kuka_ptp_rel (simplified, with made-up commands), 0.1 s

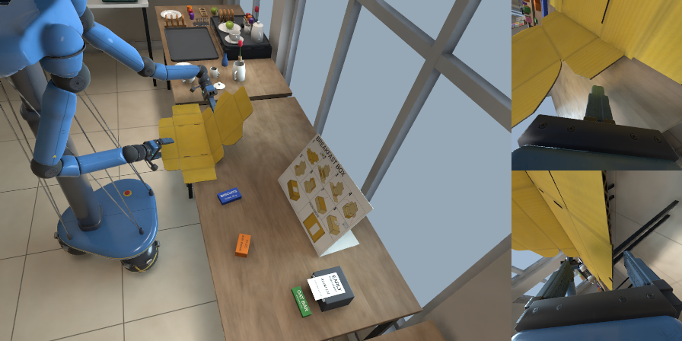R joints -24 -36 112 42 -18 -116, 347 -47 793, 71 54 -45, -54 2 -84, 94. L joints 17 34 44 54 -85 -12, 638 196 810, 19 -78 -59, -13 58 -81, 0. Torso joints 658. Base. Camera 330 -1303 1971, 25 63 -73, 96 -28 9

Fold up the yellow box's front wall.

R: PTP_REL {A1 0.28, A2 0.08, A3 0.80, A4 -0.93, A5 -0.72, A6 0.94}
R: GRIP(54.0)
L: PTP_REL {A1 0.02, A2 -0.17, A3 0.36, A4 0.00, A5 -0.11, A6 0.12}
